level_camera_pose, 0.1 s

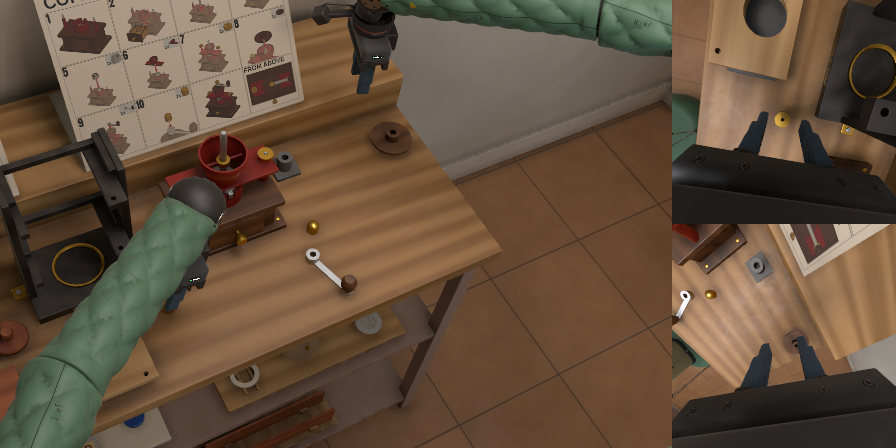R 178 1083 1070, 0 100 0, -19 0 98, 36. L -123 1223 700, -23 97 -12, -47 0 88, 44. Camera 2065, 10 82 57, 99 -12 0
R545771518500600500481500598036 L469806425477597488453500588044

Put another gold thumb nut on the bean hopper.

L470806425478597488453500588044
